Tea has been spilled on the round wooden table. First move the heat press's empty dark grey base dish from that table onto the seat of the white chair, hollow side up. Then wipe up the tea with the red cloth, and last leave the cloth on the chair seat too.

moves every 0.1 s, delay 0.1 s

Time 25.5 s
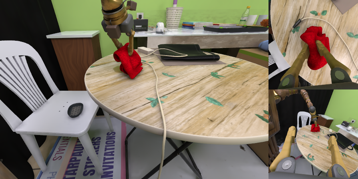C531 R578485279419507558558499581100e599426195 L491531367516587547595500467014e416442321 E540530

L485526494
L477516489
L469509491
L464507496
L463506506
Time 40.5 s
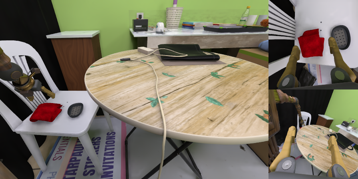C531 R578485279419507558558499581100e599426195 L376589380490587549598499522091e395477317 E540530

L499447489500500501504
L498451489
L497463491
L497479495500500500500
L498490497
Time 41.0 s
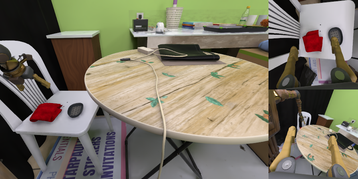C531 R578485279419507558558499581100e599426195 L376573377489587549598500522100e399458318 E540530

hold
hold
hold
hold
hold
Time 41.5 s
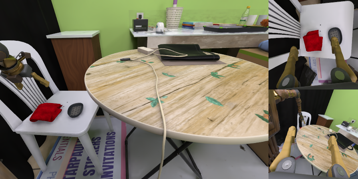C531 R578485279419507558558499581100e599426195 L376571376489587549598500522100e400456318 E540530

L498498500
hold
hold
hold
L499498499
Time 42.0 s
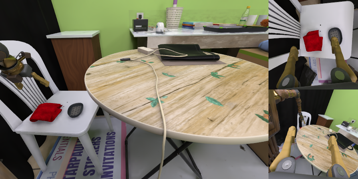C531 R578485279419507558558499581100e599426195 L376571376489587549598500522100e399456318 E540530

hold
hold
hold
hold
hold
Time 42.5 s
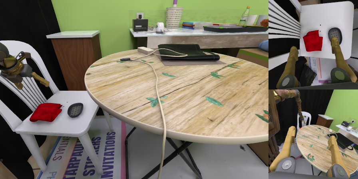C531 R578485279419507558558499581100e599426195 L376571376489587549598500522100e399456318 E540530

hold
hold
hold
hold
hold
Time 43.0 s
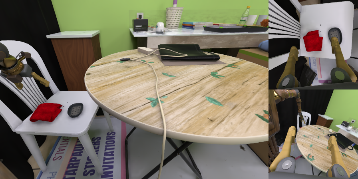C531 R578485279419507558558499581100e599426195 L376571376489587549598500522100e399456318 E540530

hold
hold
hold
hold
hold
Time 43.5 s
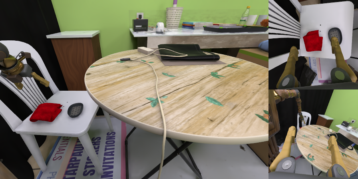C531 R578485279419507558558499581100e599426195 L376571376489587549598500522100e399456318 E540530

done
